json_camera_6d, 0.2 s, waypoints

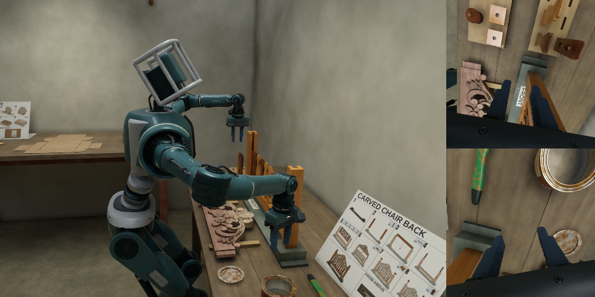R 183 307 1073, -2 96 27, -77 15 -62, 50. L 73 -47 1758, -2 97 26, 98 -3 18, 30. Base. Camera 1419, 2 -96 -27
{"right": {"position": [0.183, 0.307, 1.073], "rotation": [0.636, 0.219, -0.740, -0.772, 0.154, -0.617], "gripper": 0.050}, "left": {"position": [0.073, -0.047, 1.758], "rotation": [-0.178, -0.259, 0.949, 0.984, -0.032, 0.176], "gripper": 0.030}, "base": [0.000, 0.000, 0.000]}

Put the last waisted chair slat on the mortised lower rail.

{"right": {"position": [0.183, 0.307, 1.073], "rotation": [0.636, 0.219, -0.740, -0.772, 0.154, -0.617], "gripper": 0.050}, "left": {"position": [0.092, -0.034, 1.813], "rotation": [-0.170, -0.271, 0.948, 0.985, -0.030, 0.168], "gripper": 0.030}, "base": [0.000, 0.000, 0.000]}
